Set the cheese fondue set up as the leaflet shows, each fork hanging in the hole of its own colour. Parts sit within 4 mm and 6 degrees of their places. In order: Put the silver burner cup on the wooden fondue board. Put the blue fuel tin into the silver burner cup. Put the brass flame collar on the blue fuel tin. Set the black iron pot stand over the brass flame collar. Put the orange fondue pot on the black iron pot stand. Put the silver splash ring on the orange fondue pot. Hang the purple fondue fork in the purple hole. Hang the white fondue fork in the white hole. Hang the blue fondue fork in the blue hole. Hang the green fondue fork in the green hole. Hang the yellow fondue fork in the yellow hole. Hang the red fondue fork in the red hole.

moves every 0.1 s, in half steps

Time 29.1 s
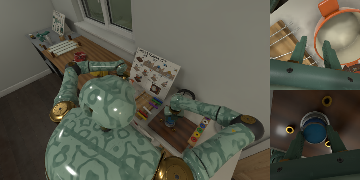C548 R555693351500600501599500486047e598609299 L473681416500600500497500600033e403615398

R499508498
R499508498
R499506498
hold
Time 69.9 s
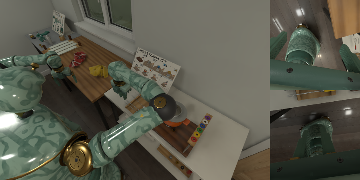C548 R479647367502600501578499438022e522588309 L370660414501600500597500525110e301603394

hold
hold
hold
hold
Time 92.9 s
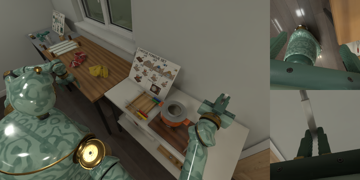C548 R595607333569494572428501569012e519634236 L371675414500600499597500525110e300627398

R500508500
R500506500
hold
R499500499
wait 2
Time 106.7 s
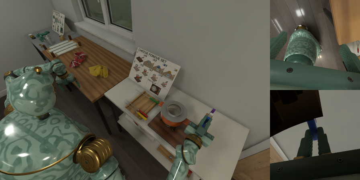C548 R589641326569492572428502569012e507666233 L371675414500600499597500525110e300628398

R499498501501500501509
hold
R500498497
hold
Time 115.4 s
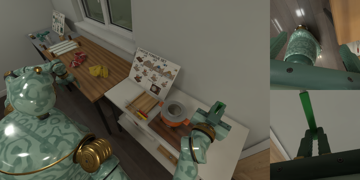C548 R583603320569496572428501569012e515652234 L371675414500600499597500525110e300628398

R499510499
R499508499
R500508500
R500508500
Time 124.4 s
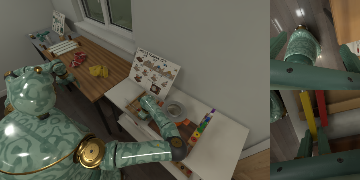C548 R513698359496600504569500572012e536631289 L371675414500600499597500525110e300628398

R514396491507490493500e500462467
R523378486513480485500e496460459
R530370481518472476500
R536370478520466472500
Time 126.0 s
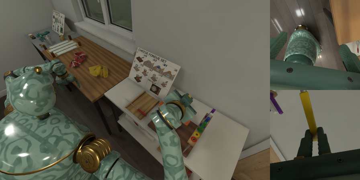C548 R558605332564536568438472573012e526636246 L371675414500600499597500525110e300628398

R568460445501488421500
R569472438500492425500e446574446
R563488438501496450500e452550457
R555498444500500479500e465526467
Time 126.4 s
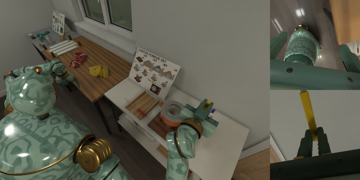C548 R572601320569507572428500569012e516650235 L371675414500600499597500525110e300628398

R541502457e484512485
R529502470e491510492
R515500484
hold
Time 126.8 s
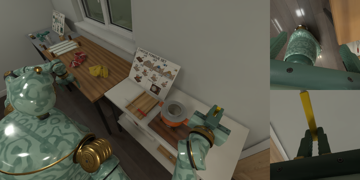C548 R577601315569507572428501570012e514651233 L371675414500600499597500525110e300628398

hold
R500500500501500499500
hold
hold
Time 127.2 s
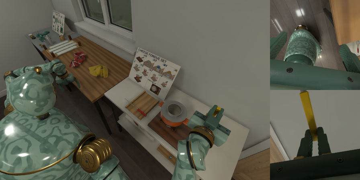C548 R577601315570506572428501570012e514652233 L371675414500600499597500525110e300628398

hold
R500502500
R500508500499500501500
R500510500
R500510500
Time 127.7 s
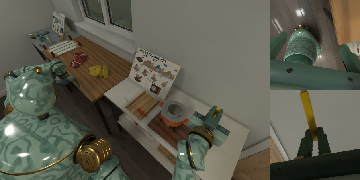C548 R577603315569507572428501570012e513652233 L371675414500600499597500525110e300628398

R500510500
R499510499
R499508499
R500508500
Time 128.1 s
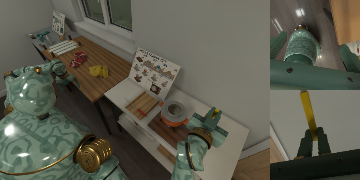C548 R577605315570507572428501570012e512653232 L371675414500600499597500525110e300628398

hold
hold
hold
R499524499
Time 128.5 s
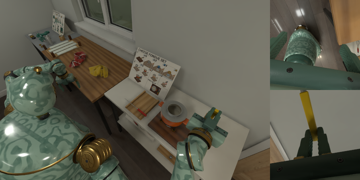C548 R577606315569507572428501570012e512653232 L371675414500600499597500525110e300628398

R499552499e474532487
R499576499e465550491
R500592500e455542481
R500600500501498501500e447528472
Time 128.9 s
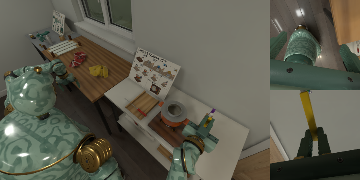C548 R578624315570506571428502570012e505661229 L371675414500600499597500525110e300628398

R499598499e450512469
R499580499e462502474
R500560500e475494480
R500538500e487492488
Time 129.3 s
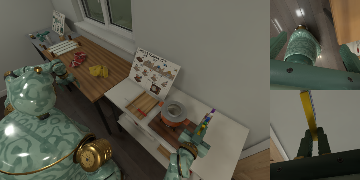C548 R578640315569506572428501569012e496663224 L371675414500600499597500525110e300628398

R501522499e492492491
R500508500e497494495
Re500500500
hold
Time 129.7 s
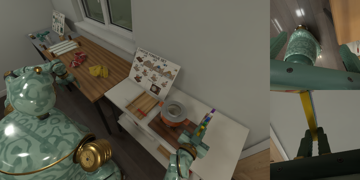C548 R578642315569507572428501569012e496662222 L371675414500600499597500525110e300628398

hold
R499498499500500500510e500494497
R499498499500500500509e500488494
Re500494497
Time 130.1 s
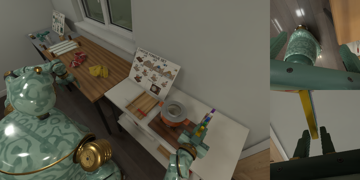C548 R578641315569507572428501569021e496661222 L371675414500600499597500525110e300628398

hold
Re500494497
R500498500e501488496
R499490499e503488497
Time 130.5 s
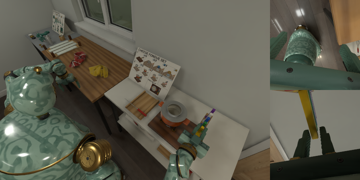C548 R578641315569507572428501569021e496660221 L371675414500600499597500525110e300628398

R499478499e504486496
R500466500
R500454500
R488460513
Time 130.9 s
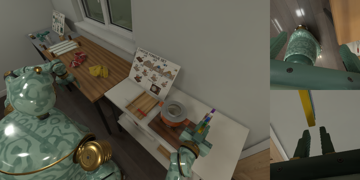C548 R577633315569507572428501569021e498655221 L371675414500600499597500525110e300628398

R468476539
R457490566501502511500e543514536
R453498592502502534500e574484552
R455506602502504555500e593444561
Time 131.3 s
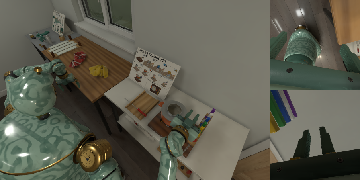C548 R568632331568517571430489570021e507654228 L371675414500600499597500525110e300628398

R456518597500510569500e596422572
R454528590499516574500e590416588
R453534586497520575500
R447540581496526574500
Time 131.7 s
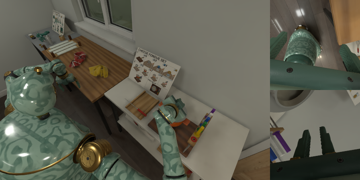C548 R558638351558552563454457578021e526637245 L371675414500600499597500525110e300628398

R439544574494530573500
R430550566491534570500
R424556561488538567500e525440608
R417560554485544565500e515444604
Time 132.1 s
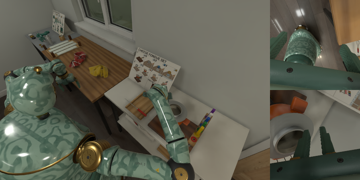C548 R543650365538581545501451587021e534624268 L371675414500600500597500525110e300628398

R412566545482546562500e506452602
R408574534479548556500e500464594
R405582523476550554500
R408592507472550550500
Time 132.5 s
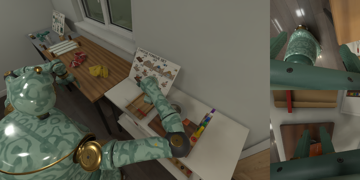C548 R522667372513597520549476584021e534615288 L371675414500600499597500525110e300628398

R419604492471550544500
R442602484476540533500
R469586481487522518500
R492564482496508507500
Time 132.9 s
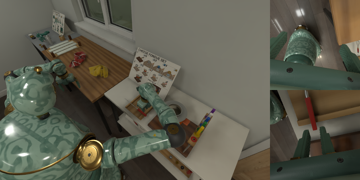C548 R512687369497600504571500571021e534619298 L371675414500600499597500525110e300628398

R501542487
R502524491
R501510496
hold
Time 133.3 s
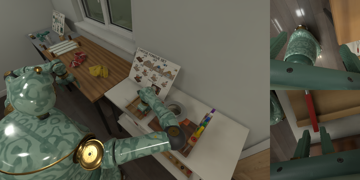C548 R512692367496600504571500571021e535623296 L371675414500600499597500525110e300628398

hold
R503510500
R504522498
R501536499
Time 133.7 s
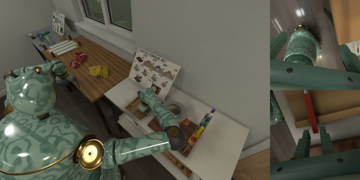C548 R513695367496600504571500571021e535624296 L371675414500600499597500525110e300628398

R500542500
R500534500
R500520500500500500500e499502507
R500510500
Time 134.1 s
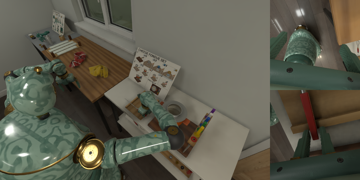C548 R513702367496600504571500571021e535626298 L371675414500600499597500525110e300628398

R500504500
R499502499
hold
R499500499500500500479
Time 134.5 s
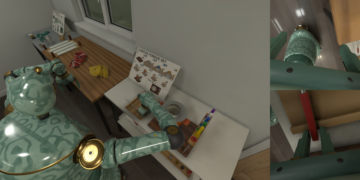C548 R513702367496600504571500571017e535626298 L371675414500600499597500525110e300628398

hold
hold
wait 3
R503466497
R507428493501498499500
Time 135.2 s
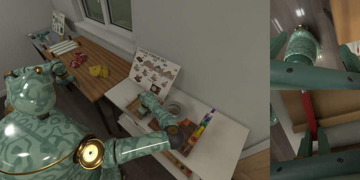C548 R513700367496600504571500571012e535626297 L371675414500600499597500525110e300628398

R512394487507488493500
R519378479513478485500
R527370473518472476500
R533370465520468472500
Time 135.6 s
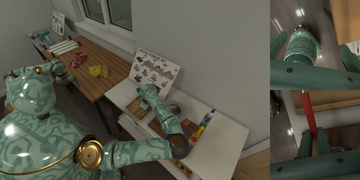C548 R517675363505599514560486579012e535619286 L371675414500600499597500525110e300628398

R537372461519464466500
R541374457519462463500
R547378453517462459500
R550380450517462454500
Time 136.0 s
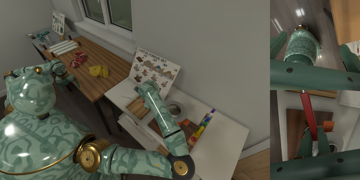C548 R526648355524592532529462588012e534619270 L371675414500600499597500525110e300628398

R554380446515460447500
R556382440514460443500
R560390436512462436500
R563398435512464430500
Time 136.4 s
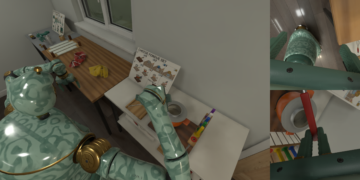C548 R538624343545573552484450585012e531625257 L371675414500600499597500525110e300628398

R561408434509466427500
R560418436506470425500
R559432437504476420500e461572436
R557446436502482419500e448572432
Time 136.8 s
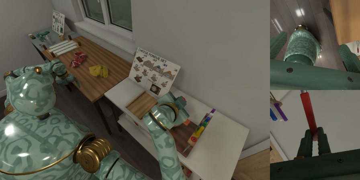C548 R551606329562540567442467574012e525638244 L371675414500600499597500525110e300628398

R561460431500488419500e438582434
R564472428500492425500e435586447
R561486434501496450500e447566463
R555498442e466538478
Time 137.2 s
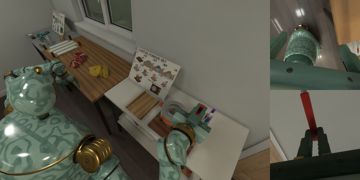C548 R564601315569508572428500569012e513654233 L371675414500600499597500525110e300628398

R541504457500500494500e478514483
R527504470e485500487
R515500484e491496489
hold
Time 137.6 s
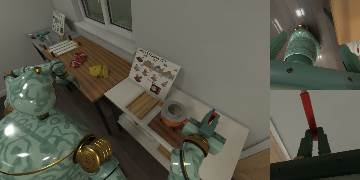C548 R571601309569506572428502569012e510655230 L371675414500600499597500525110e300628398

hold
hold
hold
R500504500
R500508500
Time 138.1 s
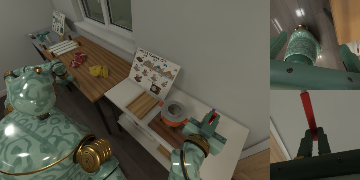C548 R571602309569506572428502569012e509655230 L371675414500600499597500525110e300628398

R500510500
R499508499500500503500
R499508499
R499510499
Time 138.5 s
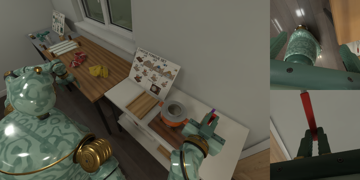C548 R571604309569507572428501569012e508656229 L371675414500600499597500525110e300628398

R500510500
R500510500
hold
hold
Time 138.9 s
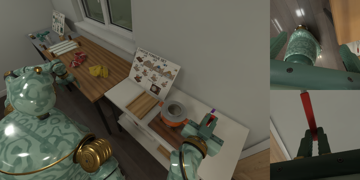C548 R571606309569507572428501569012e507657229 L371675414500600499597500525110e300628398

hold
R500524500
R500554500e473538494
R499578499
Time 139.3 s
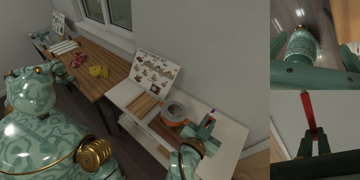C548 R571612309569507572428501570012e505660228 L371675414500600499597500525110e300628398

R500592500e445544483
R500598500e437524471
R499596499500500500500e439508467
R499580499e452500473
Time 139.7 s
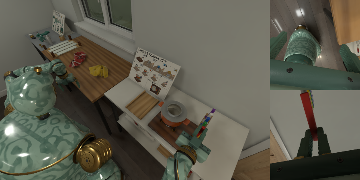C548 R572632309569507572428501570012e492667223 L371675414500600499597500525110e300628398

R500558500e466494478
R500538500e481492486
R499522499e490492491
Re494492492
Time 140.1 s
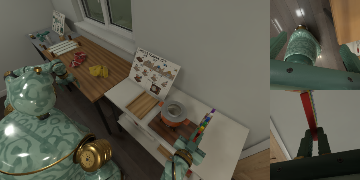C548 R571642308569507572428501570012e487666220 L371675414500600499597500525110e300628398

hold
R500498500
hold
hold
hold
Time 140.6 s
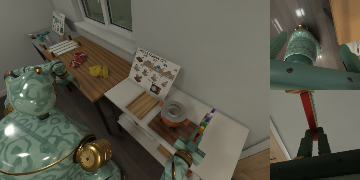C548 R572642308569507572428501570012e487665220 L371675414500600499597500525110e300628398

R499498499500500500514
Re498494496
hold
hold
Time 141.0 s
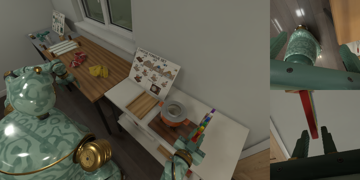C548 R571642308569507572428501570026e487664219 L371675414500600499597500525110e300628398

Re501494499
R500498500e501484493
R500490500e504480493
R500478500e506470490
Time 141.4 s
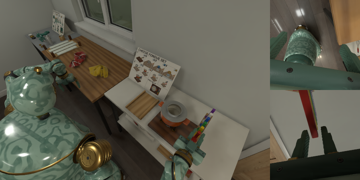C548 R572640308569507572428501570026e488661218 L371675414500600499597500525110e300628398

R499466499500500500540e509462490
R499454499500500500540e514464494
R493444493500500500540e508464491
R483440483500500500515e494466486 Le500502500
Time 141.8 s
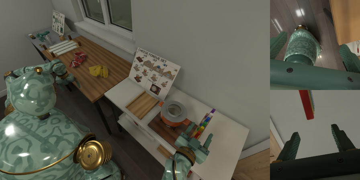C548 R570630308569507572428501569070e490653216 L371675414500600499597500525110e300628398

R476434473e481466483
R471426466e478462483
R471432472 Le500498500
R478446480
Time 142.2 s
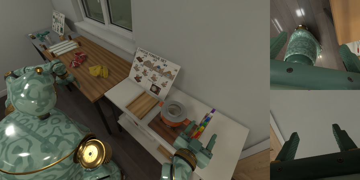C548 R565615302569507572428501569070e485645212 L371675414500600499597500525110e300629398

R486462482
R491474486
R493484493
hold
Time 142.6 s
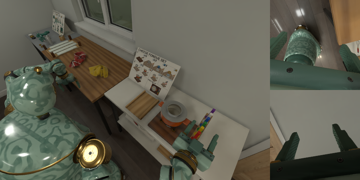C548 R563611299569507572428501569070e483642211 L371675414500600499597500525110e300628398

R499496499
hold
hold
hold
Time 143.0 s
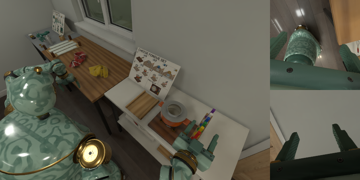C548 R563610299569507572428501569070e483642211 L371675414500600499597500525110e300628398

hold
hold
hold
hold
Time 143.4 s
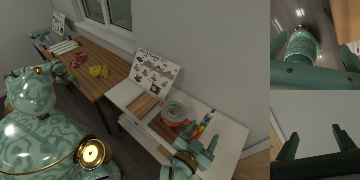C548 R563610299569507572428501569070e483642211 L371675414500600499597500525110e300628398

done
